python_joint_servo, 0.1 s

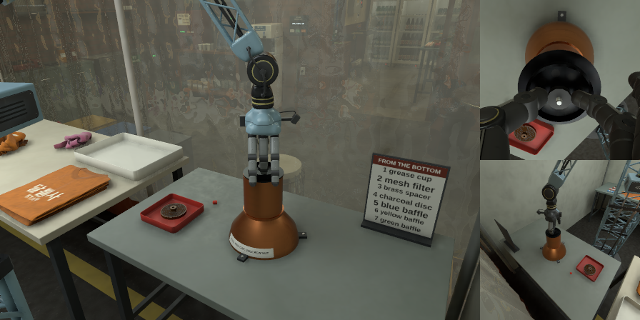R joints 35 57 -22 98 36 32 91, 486 -539 262, 0 -1 -100, -98 -17 0, 30, tips 0 -28 175, 30 96 176, 0 25 177, -30 99 175. Torso joints 789. Camera -402 -689 693, 88 22 -42, 22 -97 -3
arm.servo_j([0.616, 0.996, -0.391, 1.703, 0.629, 0.566, 1.580])
arm.gripper.move(0.030)
arm.move_thumb(0.000, -0.028, 0.175)
arm.move_index(0.030, 0.096, 0.176)
arm.move_middle(0.000, 0.025, 0.177)
arm.move_ring(-0.030, 0.099, 0.175)
torso.move(0.789)

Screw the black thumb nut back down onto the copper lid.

arm.servo_j([0.648, 0.987, -0.348, 1.702, 0.569, 0.550, 1.430])
